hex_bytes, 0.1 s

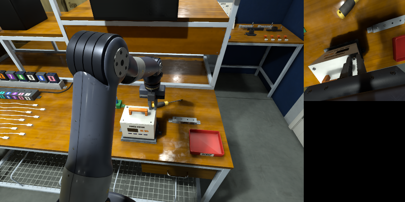R -9 560 556, 0 100 -2, 99 0 -12, 15. Base. Camera 710, -2 68 73, 100 3 0

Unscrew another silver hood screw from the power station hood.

8048057FF800800800DE0800800800
